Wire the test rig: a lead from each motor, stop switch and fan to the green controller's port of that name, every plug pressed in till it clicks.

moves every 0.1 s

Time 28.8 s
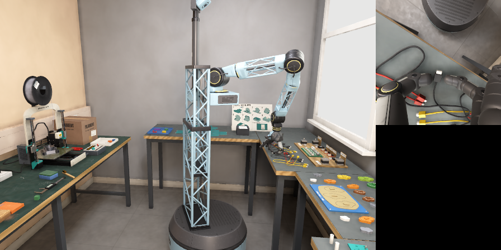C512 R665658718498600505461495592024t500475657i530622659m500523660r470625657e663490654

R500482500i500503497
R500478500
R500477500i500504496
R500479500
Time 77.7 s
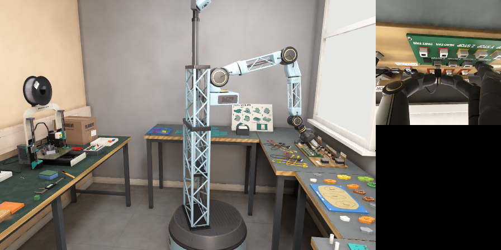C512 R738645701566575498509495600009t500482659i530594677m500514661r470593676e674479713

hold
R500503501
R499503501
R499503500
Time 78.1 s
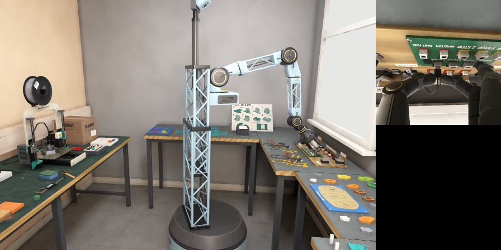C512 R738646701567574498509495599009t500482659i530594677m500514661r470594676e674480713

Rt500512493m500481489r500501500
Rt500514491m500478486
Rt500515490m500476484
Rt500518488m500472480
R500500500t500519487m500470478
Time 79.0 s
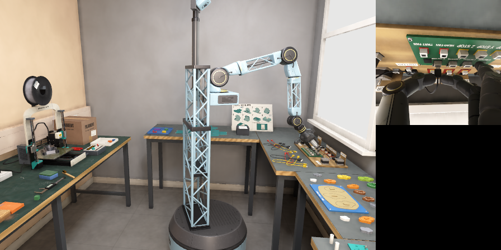C512 R738645701567575498509495599009t500482659i530593677m500514661r470592677e674479713

Rt500510494i500497501m500484491r500497501
Ri500500499r500501500
Ri500502499r500503499
hold
R499501500500502499500
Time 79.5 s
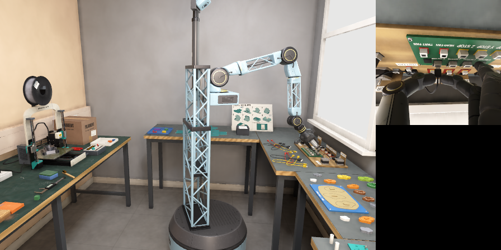C512 R738645701567574498509495599009t500482659i530593677m500514661r470592677e674479713

R499502500500503498500i500502500r500502499
R499503501
R499504500499501500500
hold
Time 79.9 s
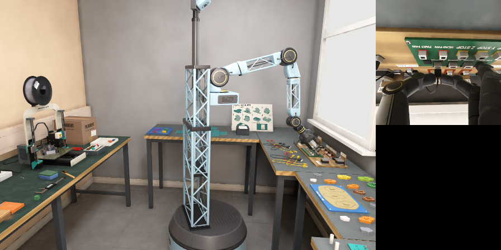C512 R738646702568573495512495599009t500482659i530595677m500514661r470594676e674481715

Rt500512493m500481489
Rt500514491i500500499m500479487
Rt500516490m500476485
Rt500518488m500472481
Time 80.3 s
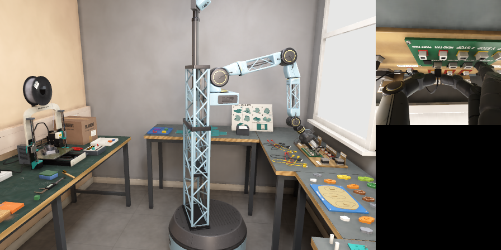C512 R738646702568573495512496599009t500482659i530594676m500514661r470594676e674481716

R500502499501500505500t500520486m500470478
R501503499502500510500
R502503499502500512500
R501503499502500512500m500470479
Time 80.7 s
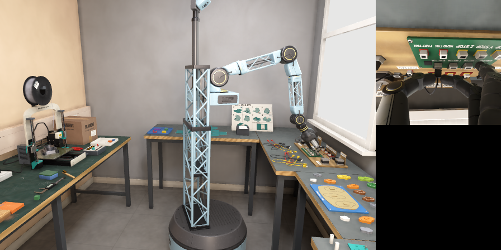C512 R738646701558581497513495599009t500482659i530595676m500514661r470594676e673478713

R500505500501500508500
R499507500
R498508501
R499510501
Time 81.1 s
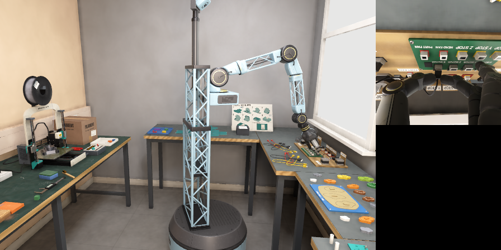C512 R738647701554584497513495599009t500482659i530595676m500514661r470594676e673477711

R500510501500500501500
R500508500e502506495
Re502506494
hold
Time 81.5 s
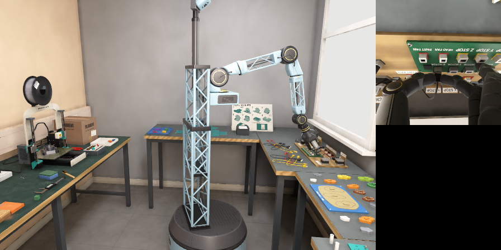C512 R738649701554584497513495599009t500482659i530595676m500514661r470594676e673478710

R500504500
hold
hold
hold
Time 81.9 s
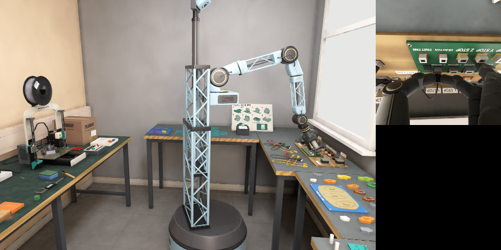C512 R738649701554584497513495599009t500482659i530595676m500514661r470594676e673478709

R499503500
hold
hold
hold
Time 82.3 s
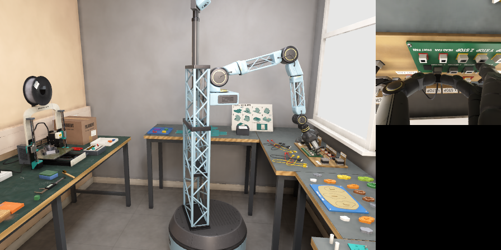C512 R738649701554584497513495599009t500482659i530595676m500514661r470594676e673478709

hold
R499490500
R497478498499498501500
R487468488498494504500t500519487i500499501m500472482
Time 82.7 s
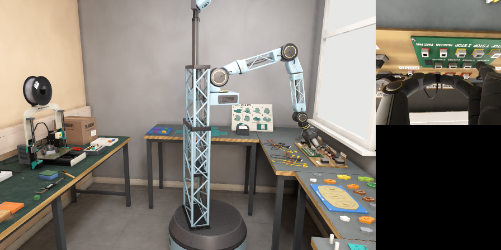C512 R737643701553585498511496599008t500482659i530595676m500514661r470594676e672474709

R475468477497490508500t500516489i500496502m500477486r500497501
R466477466496487512500t500512492i500494503m500482490r500495502
R460488461494485514500t500513491i500497501m500481488r500498501
R458495459493482516500t500515490i500501500m500478486r500501500
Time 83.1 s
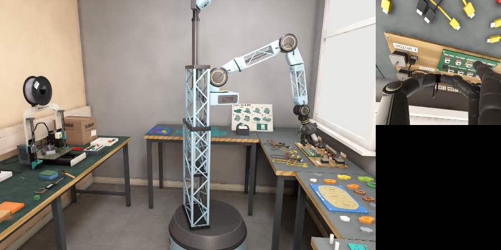C512 R722635686538593500491504600008t500482659i530591678m500514661r470591677e665460695

R457498459493480519500t500517488i500503499m500475484r500503499
R458500458492480522500t500518487m500473482
R459500459491479524500t500520485m500470479
R459500462491479525500i500501499e491503469
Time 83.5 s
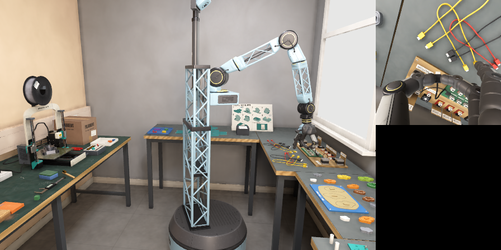C512 R703635669508600495459508591008t500482659i530593677m500514661r470593677e659456676

R460500462491480526500r500501500e497508480
R461502463491481527500
R462505463491482528500
R462514465491483528500
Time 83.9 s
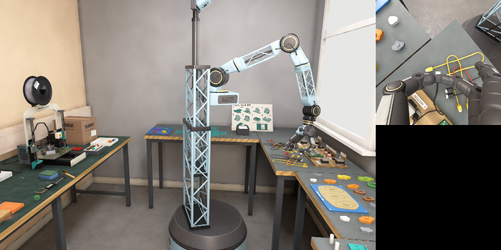C512 R686636652474594479434498575008t500482659i530594676m500514661r470594677e659462670

R465523467492484528500
R472534474493487525500
R480540481494490522500
R488539489495493515500
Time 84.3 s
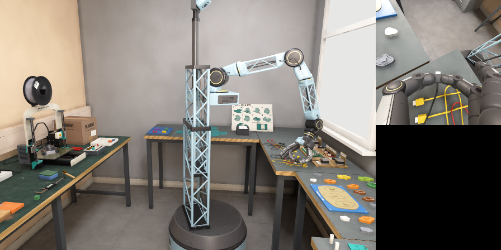C512 R675650642449579465425480563008t500482659i530594676m500514661r470594677e668483671

R495532496497496508500t500517488m500474483
R498519499t500508496m500488494
R499508500499499501500t500499500m500499500
Rm500501500
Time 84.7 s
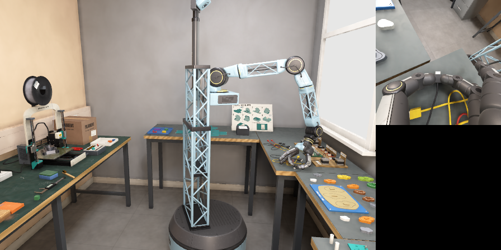C512 R674657641446575462425477562009t500482659i530594676m500514662r470594677e672495673

Rt500499500
Rt500498500m500502500
Rt500497500i500502499m500503500r500502499
Rt500494500i500509496m500506500r500507497
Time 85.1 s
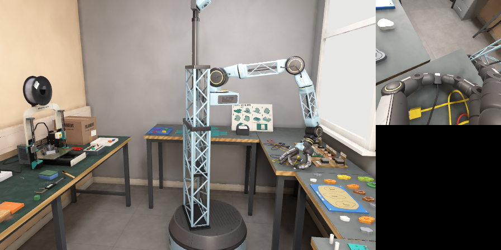C512 R674657641446575462425477562013t500480659i530595676m500517661r470595676e672495673

Rt500496499i500516491m500505499r500522487
Rt500498499i500517490r500523486
Ri500516490
Ri500512492r500510492
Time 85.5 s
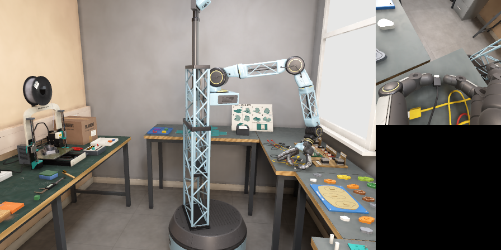C512 R674657641446575462425478562020t500477658i530616664m500521661r470619662e672495674

Ri500510493r500506495
Ri500507494r500504496
Rr500504496
R500496500i500502498
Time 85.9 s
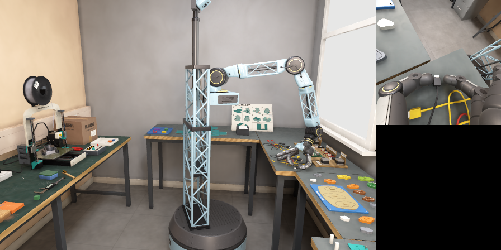C512 R674657641446575462425478562021t500477658i530623658m500521661r470621660e672495674

R500491500r500505496
R500482500
R500476500r500503497
R500481500
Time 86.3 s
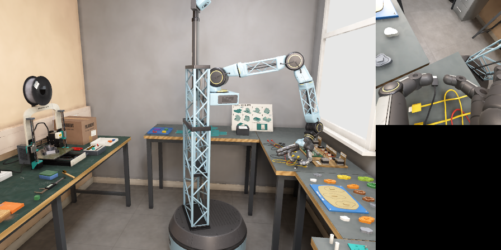C512 R674649641447575462424478562021t500477658i530624657m500521661r470625657e671489674

hold
hold
R509489509499501497500t500501500m500499500
R517481517499501494500
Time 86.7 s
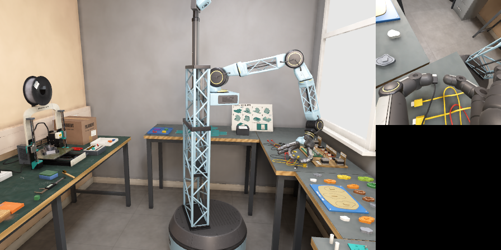C512 R677645643449577462424481562020t500477658i530624657m500520661r470625657e670485675

R516494517499500494500
R509515511
R505516504500500499500
hold
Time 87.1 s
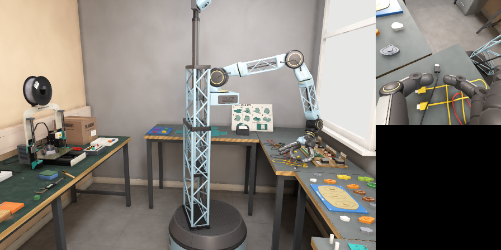C512 R681648647452578461424484563019t500477658i530624657m500520660r470625657e671486679

R499499500
hold
R499503499
R495511496
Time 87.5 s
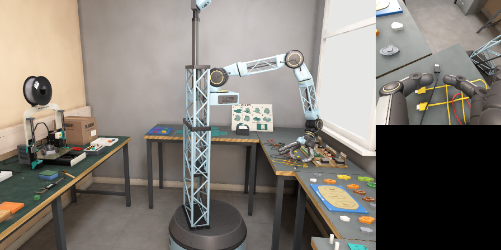C512 R680649647452579461424484562019t500477658i530624657m500520660r470625657e671486678

R491519493
R492521493500499499500
R495518496
R497510499
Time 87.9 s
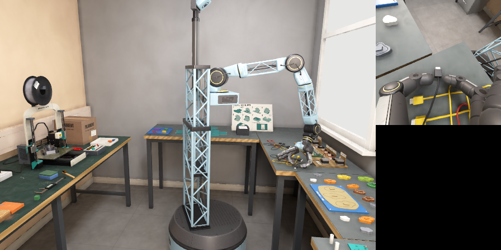C512 R677657645453579461423485562019t500478658i530624657m500520660r470625657e672492677

hold
hold
hold
Rt500503500m500496500
Rt500505500m500494500
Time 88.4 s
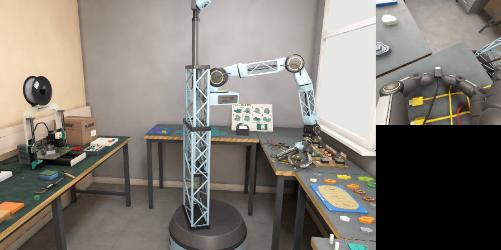C512 R677657645453579461423485562016t500479658i530624657m500518661r470625657e672493677

hold
Rt500504500m500494500
Rt500504500m500494500
Rt500502498m500494496r500499501
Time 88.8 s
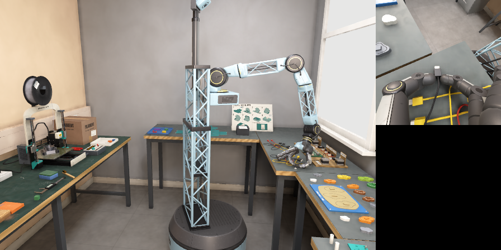C512 R677657645453579461423485562009t500482659i530624657m500514662r470625657e672492677

Rt500509494i500494505m500483489r500494505
Rt500515489i500493506m500474480r500493506
Rt500518488i500492506m500472479r500492506
Rt500520488i500492506m500470479r500492506
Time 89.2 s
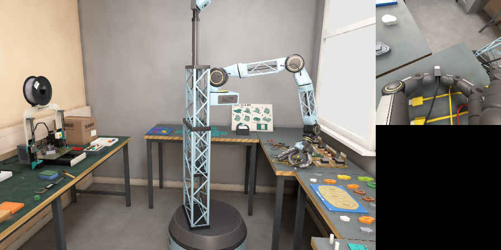C512 R677657645453579461423485562009t500481659i530616663m500514661r470617663e672492677

R500498500i500492506r500492506
R500495500t500520487i500492505r500492505
R500490500i500492505m500470478r500492505
R500485500t500521486i500492505r500492505
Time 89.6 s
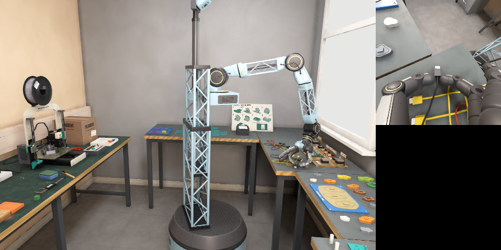C512 R677654645453579461423485562009t500481659i530607670m500513661r470607670e672490678

R500485500i500492505r500492505
Ri500492504r500492505
Ri500493503r500493504
hold
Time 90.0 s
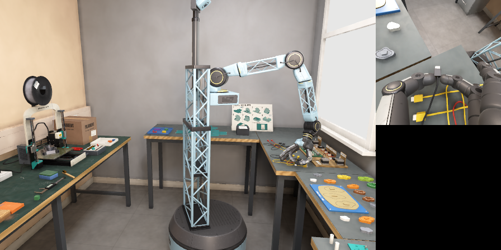C512 R677652645453579461423485562009t500482659i530597675m500513661r470598675e671487677

Ri500497502r500498501
R501490501501501499500
R503474503503503497500
R509460508506507492500
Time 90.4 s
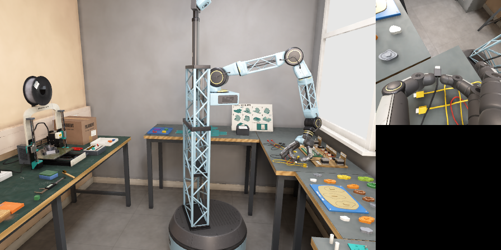C512 R678644646455582465424486564009t500482659i530595676m500513661r470597676e669482676

R517454515510512486500
R527457523513516482500
R535468530514519480500
R541481536514521478500
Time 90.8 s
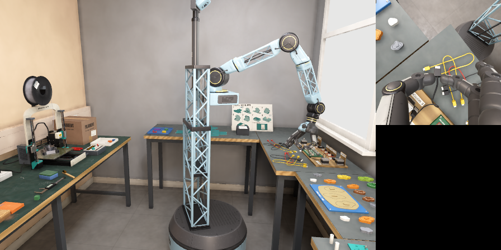C512 R691629658473596489439492579009t500482659i530595677m500513661r470597676e657461666

R544491540514522476500
R545496540513523475500
R545498541511524475500
R544500541508524476500
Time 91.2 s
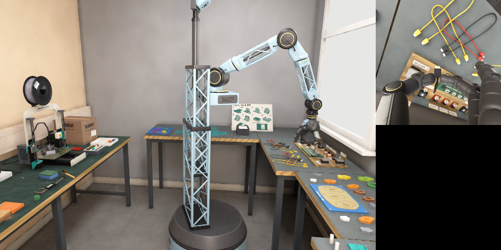C512 R711627675508599508467495594009t500482659i530595677m500513661r470597676e652455661

R542502540506522477500
R540502538504520478500
R537503536503517479500e521504550
R536504536501516480500e522510552
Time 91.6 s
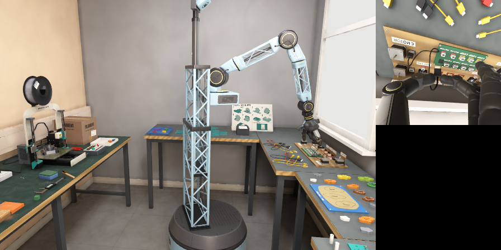C512 R728628691539592507493495600009t500482659i530595677m500513661r470597676e659455678

R534514532499515482500
R530528528498513483500
R521535521499509487500
R509534509
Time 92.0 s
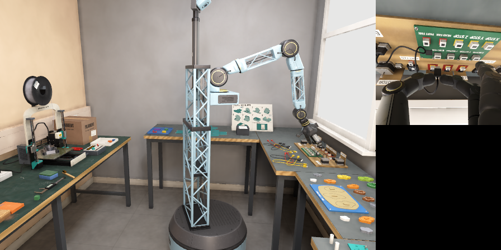C512 R739639702557582499509496600009t500482659i530595677m500514661r470597676e669468697

R502523501
R499511499499500499500
R500502501
hold
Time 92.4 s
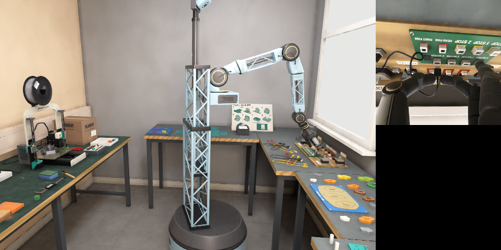C512 R739643702558581498509496600009t500482659i530595677m500514661r470597676e671474700

hold
R500501499
R499504499501501500500e500504490
R499507499502502500500e501507487
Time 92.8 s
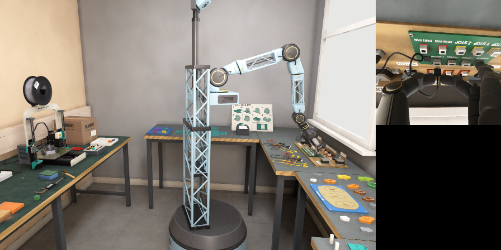C512 R739644702558581498510496599009t500482659i530595677m500514661r470597676e672474698

R500506498502502500500e501506492
Re500502497
hold
hold
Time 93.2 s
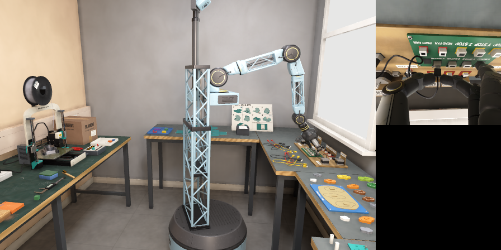C512 R739645702558581498511494599009t500482659i530595677m500514661r470597676e672476696

hold
hold
R499501500500499499500
R499502500
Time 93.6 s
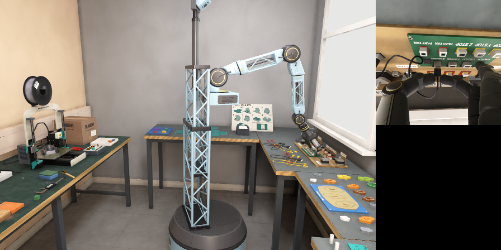C512 R739646701559581499510494599008t500482659i530595677m500513661r470597676e672476696

R500503499
R500503500500499500500
R500503500
hold
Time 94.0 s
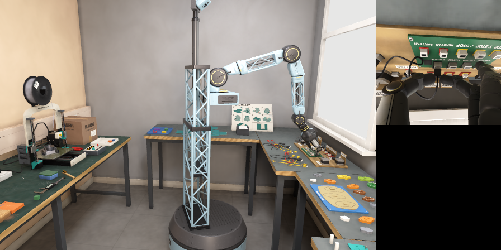C512 R739646701559581499509494599009t500482659i530595677m500513661r470597676e672477695

hold
R500501500
R500500499
R501501499500500501500
R501502500501500503500
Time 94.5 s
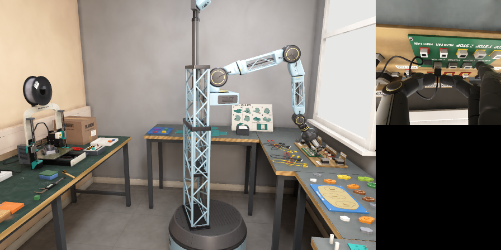C512 R739646701558582499509494599008t500482659i530595677m500513661r470597676e672477695

R501504500501500504500
R500505500
R500505501500500502500
hold
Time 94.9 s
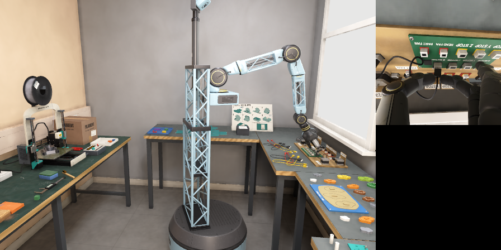C512 R739646701555584500510494599009t500482659i530595677m500514660r470597676e672476695

hold
R499503500
R499501500
R500499500
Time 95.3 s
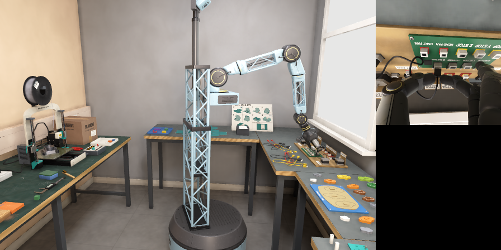C512 R739646701555584500510494599008t500482660i530595677m500513661r470597676e672476695

R500498500
hold
hold
hold
R499500501495504498500e503501524
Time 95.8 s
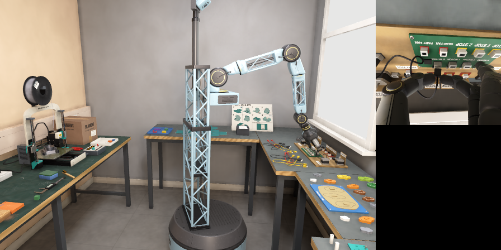C512 R739646701555584500509494599008t500482660i530595677m500513661r470597676e671475695

R499499502491506495500
R500499503493504496500
hold
hold
